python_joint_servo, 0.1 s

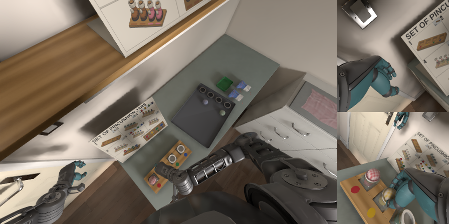R joints 19 32 -100 123 -17 -68 59, 149 41 97, 0 0 -100, 69 72 0, 34, tips 15 22 125, 24 71 125, 6 71 126, -10 43 55. L joints -23 118 -41 138 -12 -45 134, 296 428 209, 0 2 -100, -96 -28 -1, 29, tips 15 -25 124, 24 -69 125, 6 -69 126, -10 -40 66. Torso joints 613. Base. Head -19 69. Camera 213 -18 872, 34 -12 -93, -33 -94 0
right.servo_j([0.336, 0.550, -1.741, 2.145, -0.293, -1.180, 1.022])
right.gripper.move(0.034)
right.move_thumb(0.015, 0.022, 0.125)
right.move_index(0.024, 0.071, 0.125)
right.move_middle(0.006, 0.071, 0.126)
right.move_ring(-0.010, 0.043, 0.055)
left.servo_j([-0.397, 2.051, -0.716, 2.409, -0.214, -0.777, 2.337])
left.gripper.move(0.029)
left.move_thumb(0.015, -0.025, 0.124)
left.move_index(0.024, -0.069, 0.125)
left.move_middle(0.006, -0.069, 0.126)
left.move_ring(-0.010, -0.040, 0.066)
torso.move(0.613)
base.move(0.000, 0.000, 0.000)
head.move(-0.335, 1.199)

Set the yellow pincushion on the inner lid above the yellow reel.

right.move_thumb(0.015, 0.021, 0.125)
right.move_index(0.024, 0.072, 0.125)
right.move_middle(0.006, 0.072, 0.126)
left.move_index(0.023, -0.069, 0.126)
head.move(-0.334, 1.199)
